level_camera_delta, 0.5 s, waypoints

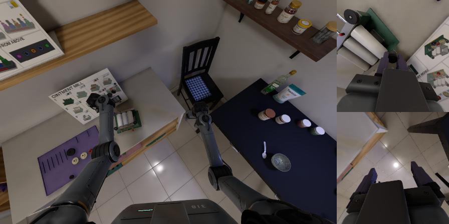R 189 823 265, 0 100 0, 100 0 6, 94. L -429 796 303, 0 100 0, -83 0 56, 25. Base. Camera 921, 0 93 36, 100 0 0

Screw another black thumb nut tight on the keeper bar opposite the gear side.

R500500500 L501509500500500500475 B500500500
